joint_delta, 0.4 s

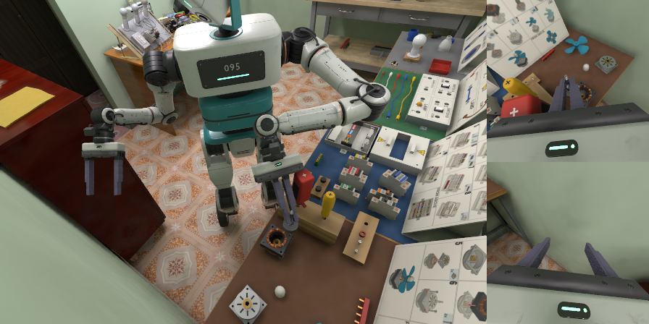R joints -28 11 62 139 -125 79 -17, 314 -500 105, 76 -15 -64, -20 -98 0, 90. L joints 79 26 -89 114 -148 96 94, 548 87 143, 73 11 -68, 14 -99 0, 10. Torso joints 369. Base. Camera 863 -25 759, -66 1 -75, 13 99 -10

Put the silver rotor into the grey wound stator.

R501501499500498500501500 L482447487451477493512491 B500500500
